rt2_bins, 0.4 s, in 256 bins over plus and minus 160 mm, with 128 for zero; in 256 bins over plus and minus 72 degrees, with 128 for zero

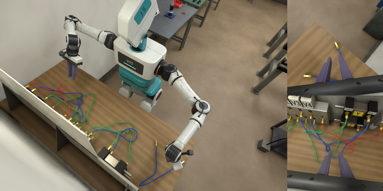R 401 -300 240, 35 0 -94, 0 -100 0, 26. L 422 557 99, -25 20 -95, 65 76 -1, 26. Base. Camera 767 444 1095, -51 -26 -82, -56 83 9

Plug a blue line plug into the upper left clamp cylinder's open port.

0 128 128 128 128 128 128 204 118 154 102 129 128 152 204 128 128 128
